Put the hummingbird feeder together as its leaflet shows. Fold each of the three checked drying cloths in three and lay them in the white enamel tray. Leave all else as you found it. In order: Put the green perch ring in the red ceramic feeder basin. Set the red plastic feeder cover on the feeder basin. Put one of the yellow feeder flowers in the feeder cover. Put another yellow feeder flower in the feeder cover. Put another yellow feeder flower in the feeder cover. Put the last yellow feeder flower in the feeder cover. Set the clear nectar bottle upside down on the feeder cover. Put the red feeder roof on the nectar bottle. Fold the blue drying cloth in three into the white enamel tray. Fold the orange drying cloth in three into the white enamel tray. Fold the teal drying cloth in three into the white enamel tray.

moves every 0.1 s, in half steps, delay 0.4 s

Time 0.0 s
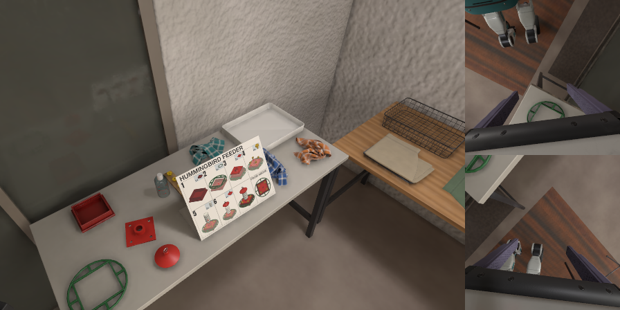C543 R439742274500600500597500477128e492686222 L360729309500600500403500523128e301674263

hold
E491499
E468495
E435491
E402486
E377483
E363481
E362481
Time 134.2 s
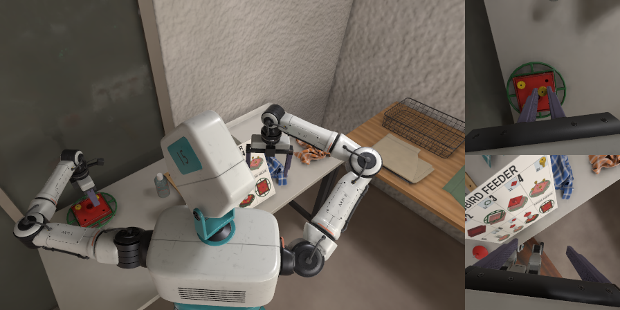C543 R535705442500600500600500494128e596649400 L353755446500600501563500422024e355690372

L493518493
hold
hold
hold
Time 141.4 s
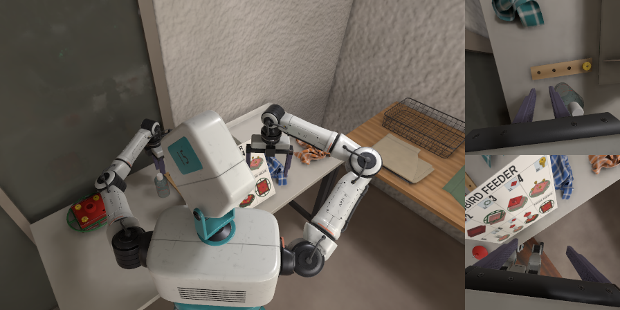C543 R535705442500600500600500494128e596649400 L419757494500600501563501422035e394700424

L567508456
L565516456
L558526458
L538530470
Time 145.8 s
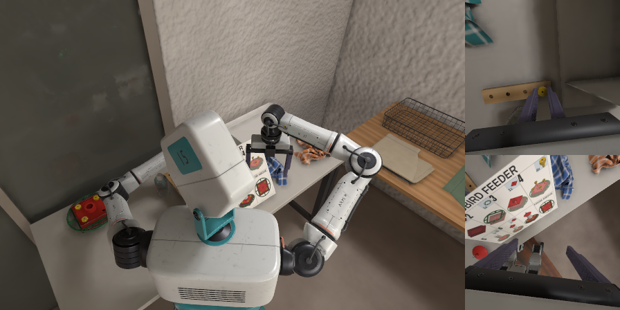C543 R535705442500600500600500494128e596649400 L448768474500600500563500422024e394710422

L458470546
L449486559
L443494565
L443494565
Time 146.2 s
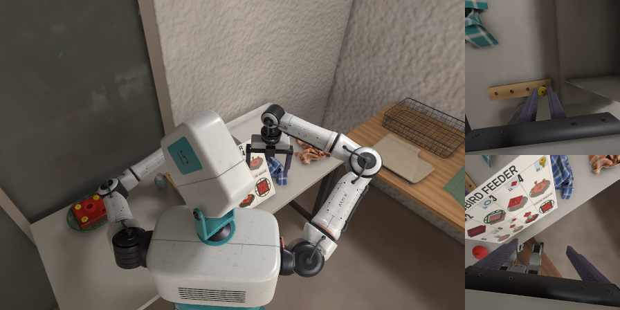C543 R535705442500600500600500494128e596649400 L447762475500600500563500422024e394708422

L443492565
L440494562
L431494540
L424494515
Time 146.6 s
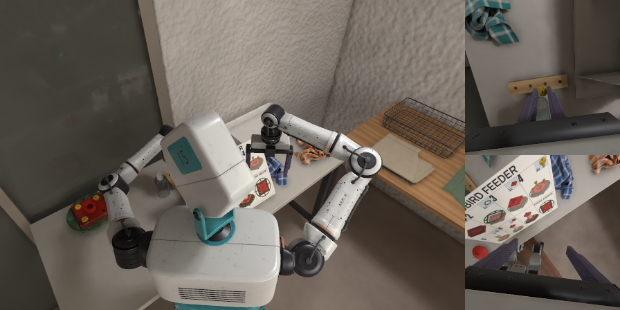C543 R535705442500600500600500494128e596649400 L436758487501600499563499422024e396703425

L416494494
L418494479
L422496467
L426498456
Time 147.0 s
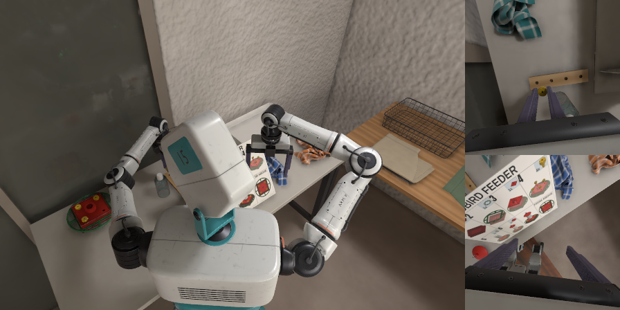C543 R535705442500600500600500494128e596649400 L423757499501600499563499422024e400698428

L427498452
L429496454
L429498454
L427498452
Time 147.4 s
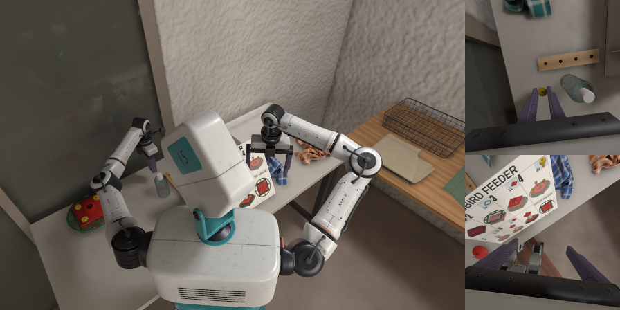C543 R535705442500600500600500494128e596649400 L405755495500600501563500422024e389698422

L427498452
L430498449
L441500440
L453502430
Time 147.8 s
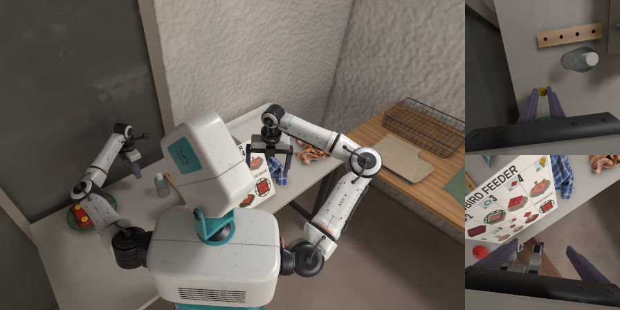C543 R535705442500600500600500494128e596649400 L389755485500600501563501422024e376698411

L460502425
L463502422
L464504421
L464508424
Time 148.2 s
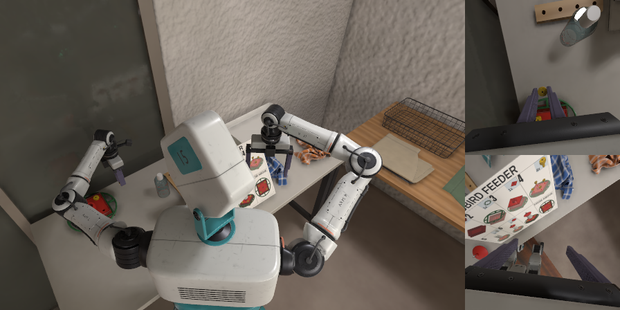C543 R535705442500600500600500494128e596649400 L375755473500600501563501422024e366697399

L466522439
L470536459
L484532479
L494520495
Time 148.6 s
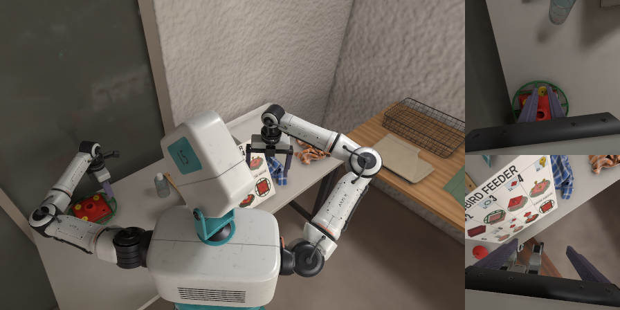C543 R535705442500600500600500494128e596649400 L366755457500600501563501422024e358694381

L499508499
L500502500
hold
hold
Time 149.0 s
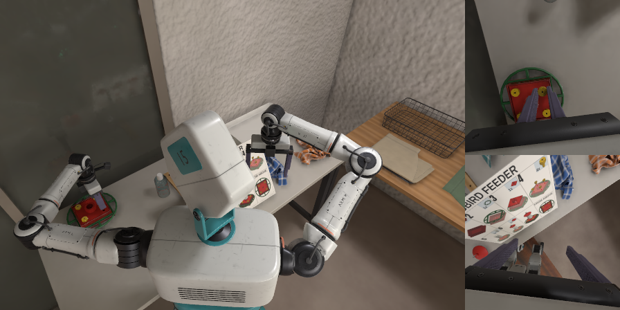C543 R535705442500600500600500494128e596649400 L360761447500600501563500422024e355691372

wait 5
L500502500
L500506500
L500508500
L500506500
L500506500
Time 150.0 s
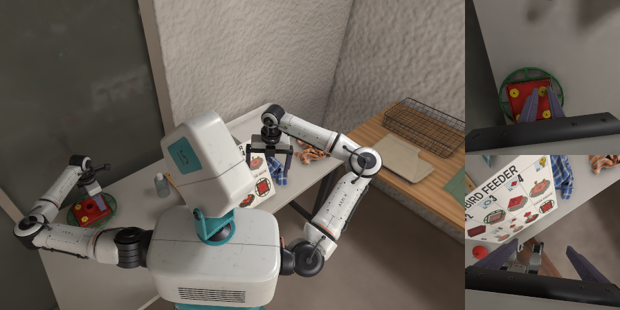C543 R535705442500600500600500494128e596649400 L360762447500600500563500422024e355691372

L500506500
L500506500
L500506500
L500506500
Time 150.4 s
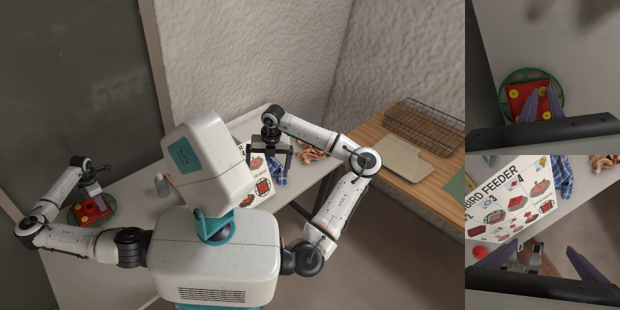C543 R535705442500600500600500494128e596649400 L360764447500600500563500422024e355691372

L500506500
L500508500
L500508500
hold
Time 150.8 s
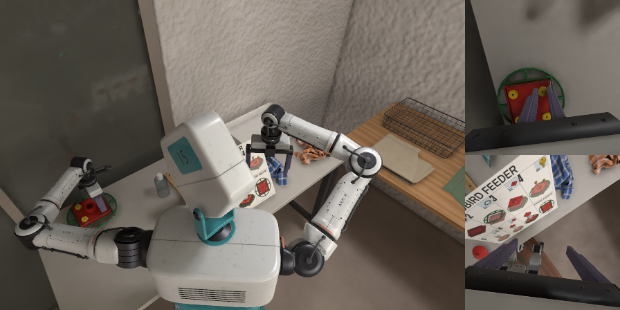C543 R535705442500600500600500494128e596649400 L360765447500600500563500422024e355691372

hold
hold
L500502500
L500504500
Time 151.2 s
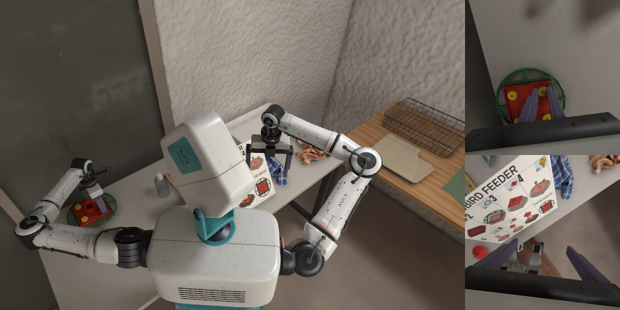C543 R535705442500600500600500494128e596649400 L360766447500600500563500422024e355692372

L500506500
L500506500
L500506500
L500508500
hold
L500510500
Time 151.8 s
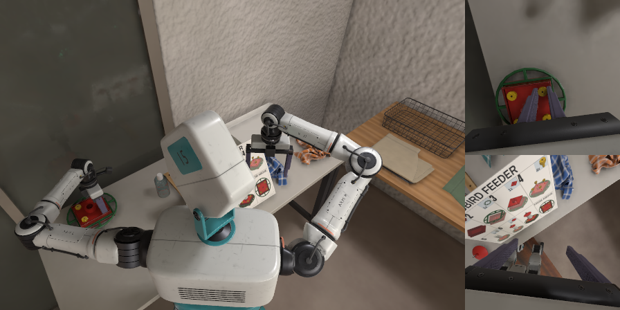C543 R535705442500600500600500494128e596649400 L360767447500600500563500422024e355692372

hold
hold
L500504500500500500511
L500500500
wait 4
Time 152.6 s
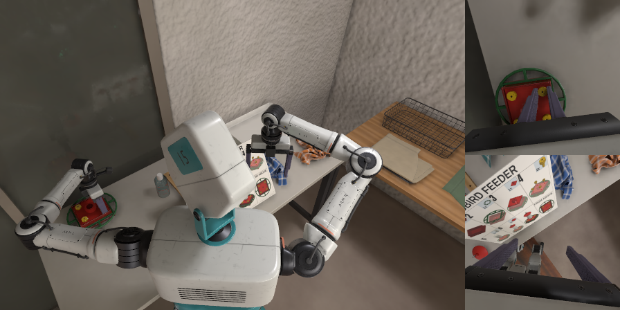C543 R535705442500600500600500494128e596649400 L360767447500600500563500423024e355692372

hold
L500484500
L501466499
L503452497
L503446494
L509446484
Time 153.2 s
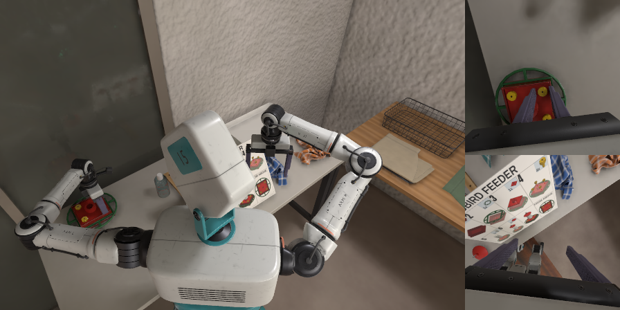C543 R535705442500600500600500494128e596649400 L360767447500600500563500423035e355692372

L516450477
L519452471
L519454471
L516460474
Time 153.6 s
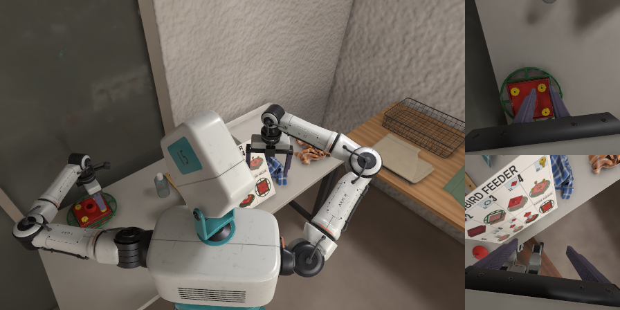C543 R535705442500600500600500494128e596649400 L360758446500600501563500423035e355690371

L512468481
L507482490
hold
hold
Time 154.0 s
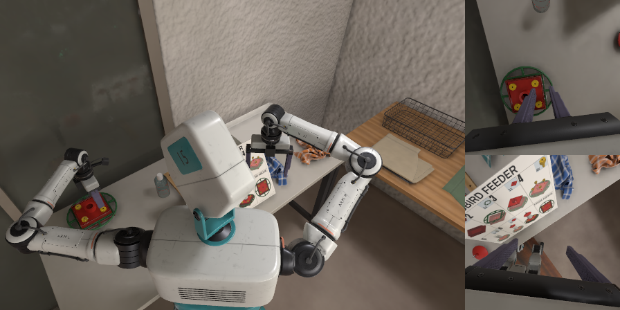C543 R535705442500600500600500494128e596649400 L364747440500600501563501423035e354687366

hold
hold
R500498500 L500500500
R500490500e500490500 L500490500e500492503
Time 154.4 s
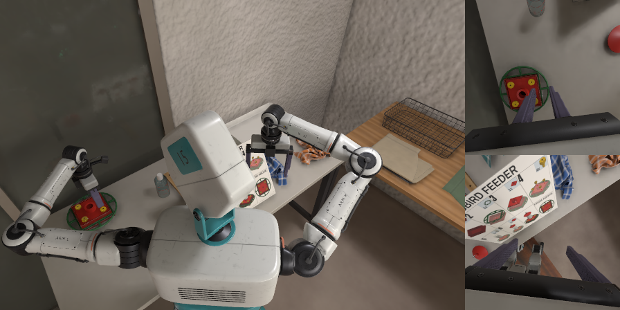C543 R535705442500600500600500494128e596649400 L366742438500600501563500423035e354686364

R500476500e500476500 L500476500e500476503
R500464500e500464500 L500464500e500464500
R500466500e500464500 L500466500e500464500
R500478500e500476500 L500478500e500476500
hold
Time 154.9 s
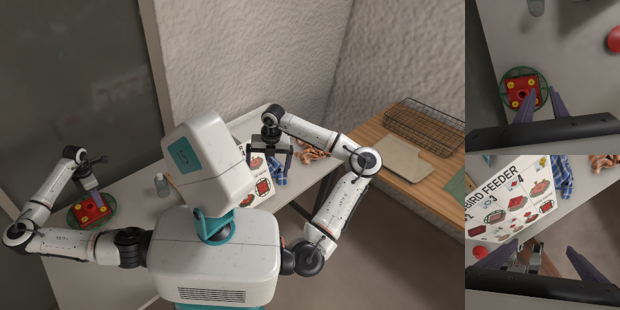C543 R535704442500600500600500494128e596648400 L366742438500600500563500422035e354686364

hold
hold
hold
hold
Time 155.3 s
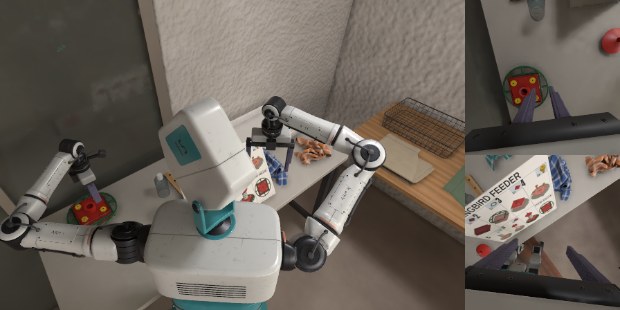C543 R535697442500600500600500494128e596641400 L366735438500600500563500422035e354679364

B500500508
B500500523
L499500499 B500500539
R497500500 L497500497 B500500552
R497500500 L497500497 B500500562
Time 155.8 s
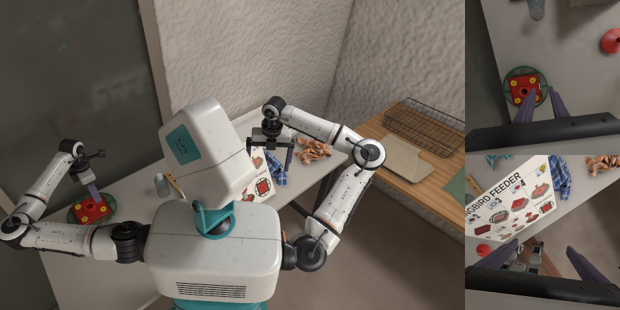C543 R535697442500600500600500494128e596641400 L366735438500600500563500422035e354679364

B500500567
B500500567
B500500562
B500500553
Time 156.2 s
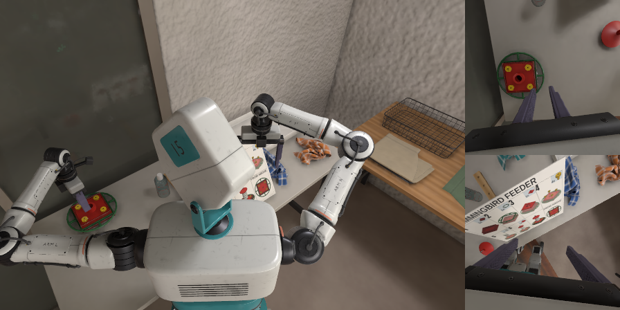C543 R524697446500600500600500505128e589641411 L356735424500600500571500430035e352679349

B500500539
B500500523
L501500502
R503500501 L502500504
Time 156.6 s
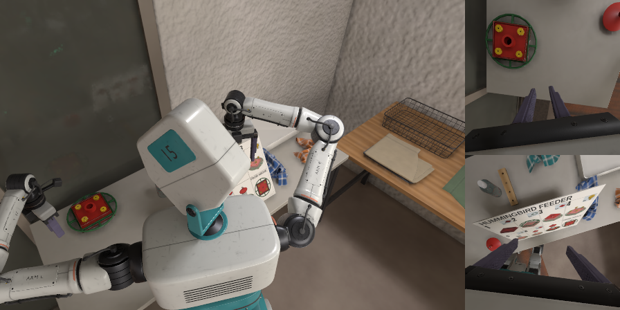C543 R502697450500600500597500525128e573641429 L342735395500600501584500445035e353679321

hold
hold
hold
E495499
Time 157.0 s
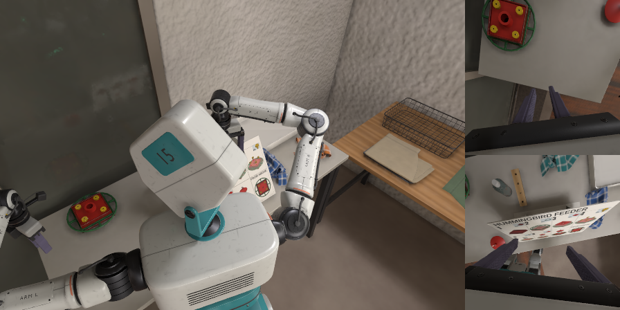C543 R493697451500600500595500532128e565641435 L338735383500600501588500452035e355679310

E474495
E446489
E424484
E422484
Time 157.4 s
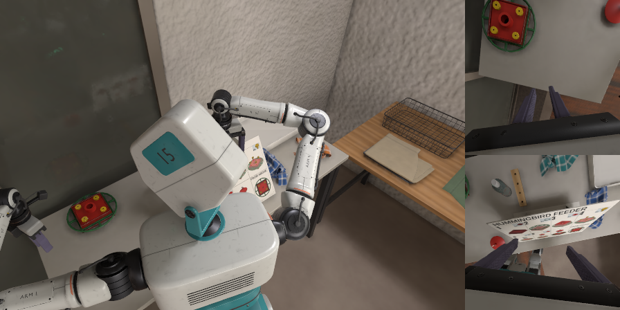C543 R493697451500600500595500532128e566641435 L338735384500600500588500452035e355679311

E443488
hold
hold
hold
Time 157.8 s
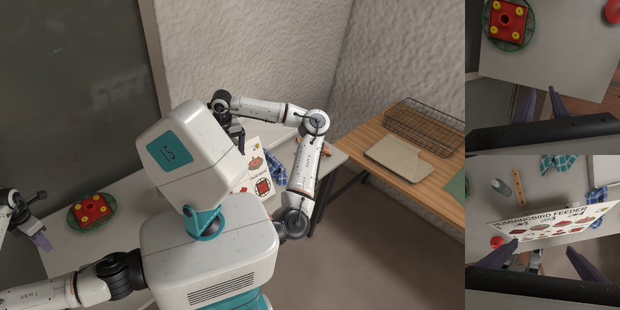C543 R493697451500600500595500532128e566641435 L338735384500600500588500452035e355679311

hold
hold
hold
R494500500500506500460 L514490505503502497540
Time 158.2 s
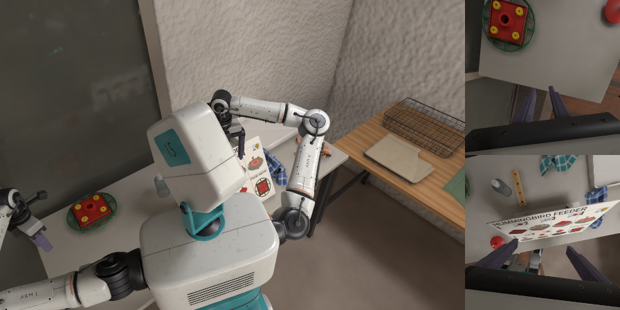C543 R493697451500600500595500532128e566641435 L338735384500600500588500452035e355679311

R487498502500516500460 L529480510507506493540
R479498502500524500460 L544466517511508488540
R472498504500530500460 L557456523514510483540
R469498504500534500460 L563452526515512481536
R469496504500534500460 L566452526515514481500
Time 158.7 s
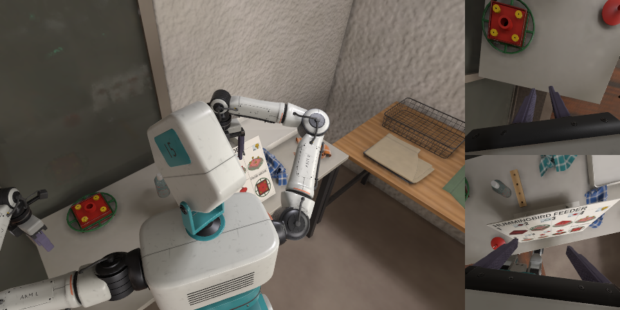C543 R493697451500600500596500529128e566641435 L340733385502600502587500451035e355679311

R470496503500534500460 L566452526515512481500
R470498503501534501473 L566452526515512481500
R472498504501534501500e473484494 L565452525515512481500
R472498504500534500500 L565450525515512481500
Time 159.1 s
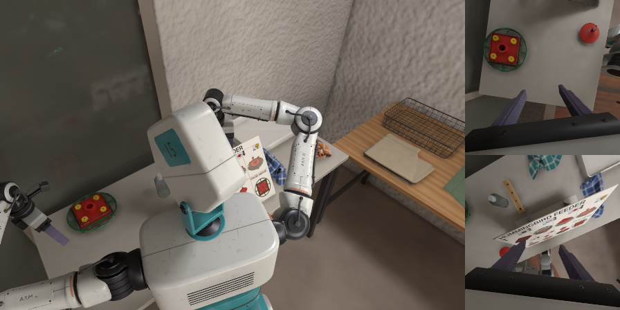C543 R487697452500600500600500506084e560639436 L353724389514598511582495444085e355678310

R469496504500534500500 L566450523515512481500
R469496504500534500500 L566450523516512480500
R470496503501534501500 L565450525516514480500
R470498503500534503500 L565450525516514482500
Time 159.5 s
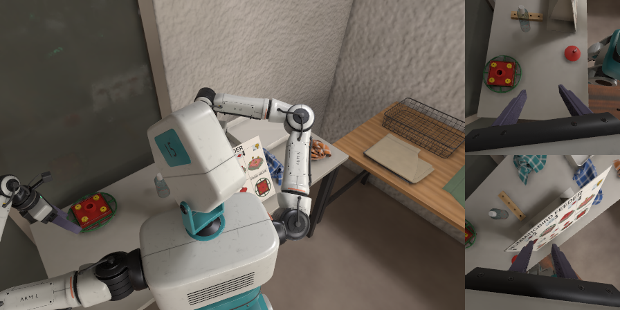C543 R480696453500600500598500480048e554637435 L367713395529594520576491435085e355678311

R468498505499534501500 L565450525515512481500
R465500508499534501500 L566448523515512481500
R464502510499534504500 L563448523515512481500
R464502510497534506500e472496495 L564450522515512481500
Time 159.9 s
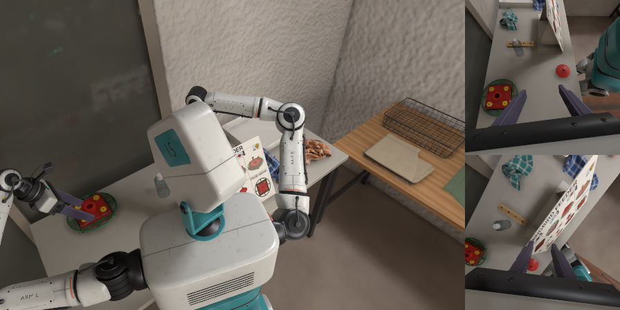C543 R474695453500600500589500455046e547635434 L382702400544586527567489427085e354679314

R462500511497532506500 L566448523516512480500
R462500511499532504500 L564448522516512480500
R461502513499534504500 L563448523516512482500
R461502513497534506500 L563448523516512482500e495500531
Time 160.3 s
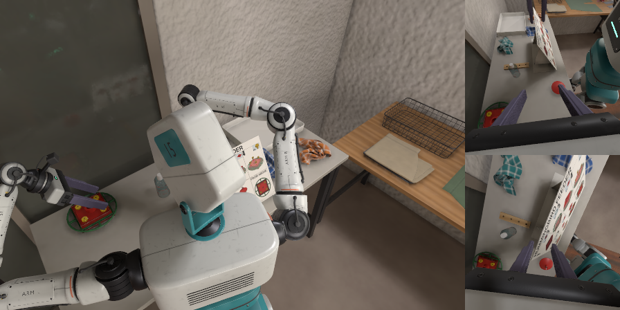C543 R466695455498600499575500433046e540634434 L396691405557576531559489420085e353680319

R462502511497534506500 L564448522515512481500e495500531
R462502511497534506500 L563448520515512481500e497502535
R461502510497534506500 L563448520515512481500e497504538
R462502511499532504500 L563446520515512481500
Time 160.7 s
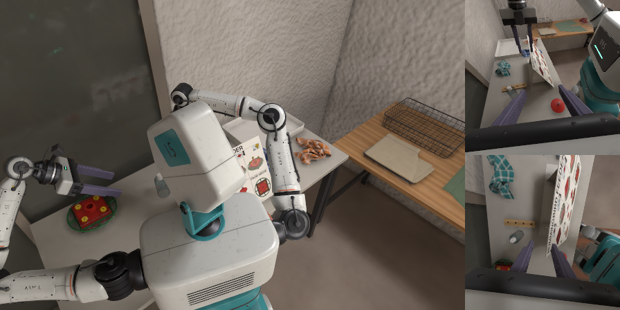C543 R458696458495600498555501417046e532634433 L410680410570563534550491414085e352681326

R462502511499532504500 L563446520518512481500
R461502513497534506500 L562448519516512482500
R462508514499534507500 L549458515512510484500
R462516517502534507500 L533470512508506488500
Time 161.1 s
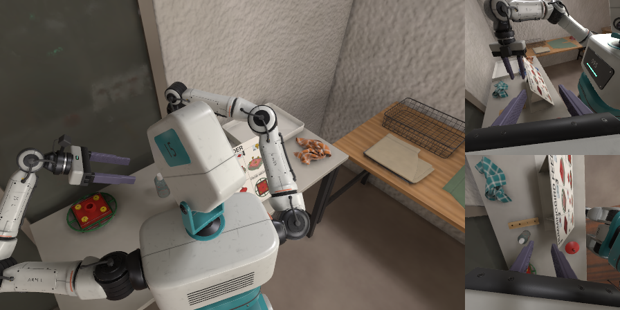C543 R449696460490599497532500405046e526636433 L424668414580549533541494409085e352681334

R464524518502532507500 L517486505505504494500
R465530520502532510500
R467532521503532511500
R467532521505534510500
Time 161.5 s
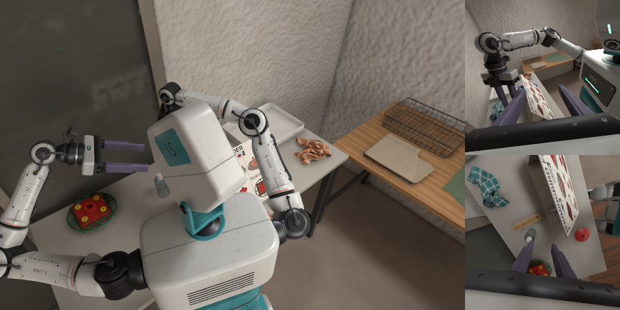C543 R441697463486599499507500400046e519638432 L436658418588536530533499405085e352682344

R465532520503534508500 L500500500
R465532520502532510500
R467534521502532510500
R468534522503532508500e477510492
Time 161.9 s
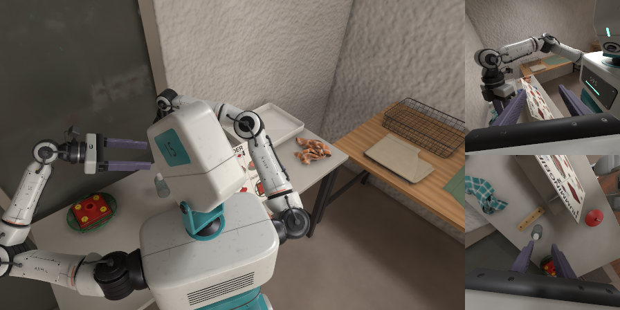C543 R434704467480598505482501402046e515640432 L437657418589534530531500405085e353682346

R470540521503530508500e476510491
R472548518503528508500e480516498
R482564516504524507500e489526509
R488576513504520504500e492536514
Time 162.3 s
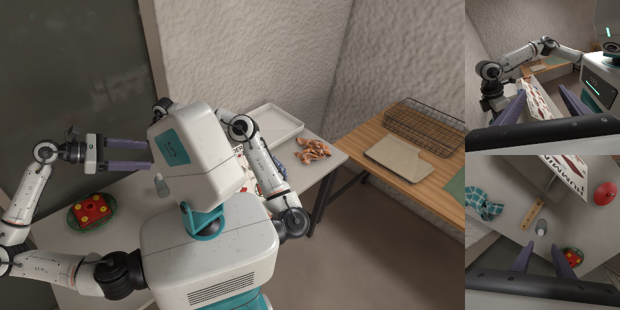C543 R426711472476596512458500409046e511643432 L437657418589534530532500405085e353682346

R492582509503514503500e496544519
R493580504503510503500e495542517
R497566503
R499546501
